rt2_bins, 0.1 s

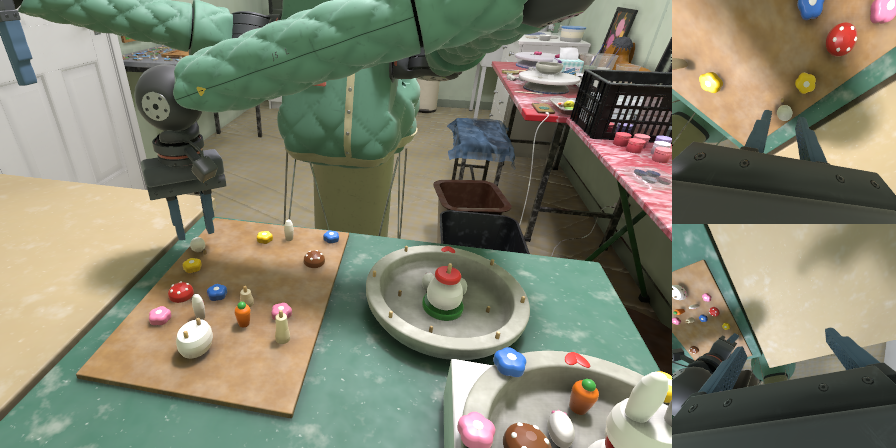R 755 -302 296, 0 0 -100, 0 -100 0, 110. L 682 -91 51, 0 0 -100, 66 -75 0, 35. Camera 1185 274 406, -83 -21 -51, -25 97 1

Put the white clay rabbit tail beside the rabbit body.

0 128 128 128 128 128 128 0 128 128 127 128 128 128 175
